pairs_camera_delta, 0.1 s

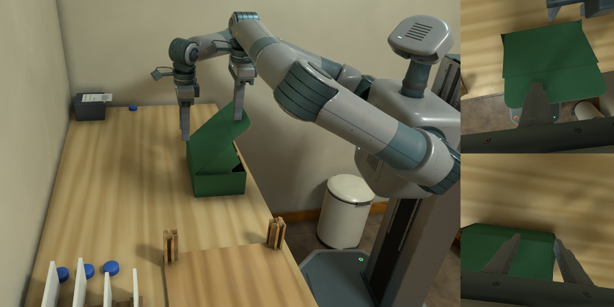R -148 -72 1244, -6 86 51, -19 -51 84, 67. L 21 -113 1142, -7 86 51, -18 -51 84, 0. Base. Camera 711, 7 -86 -51

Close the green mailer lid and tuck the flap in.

R: position x=+7 y=+46 z=-21 rotation rx=+0.1 ry=-0.3 rz=+0.5 grip=+17 | L: position x=+7 y=+8 z=+6 rotation rx=-0.1 ry=+0.0 rz=+0.0 | base forward=+0 left=+0 turn_left=+0.0
